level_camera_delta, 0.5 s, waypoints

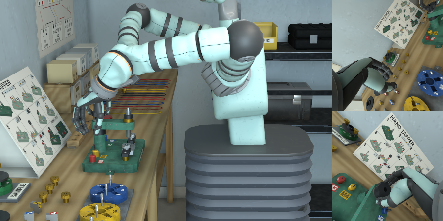R -225 457 1725, 0 100 1, -98 0 18, 42, tips 13 11 105, 20 66 105, 5 66 106. L -195 398 1320, 0 100 0, 92 0 -40, 19, tips 13 -24 105, 20 -55 105, 5 -55 105. Base. Camera 617, 0 26 97, 100 1 0

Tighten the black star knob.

R500500500499379499507t499496500i500504500m500505500 L500500500500500500501t500501500i500500500m500500500 B500500500
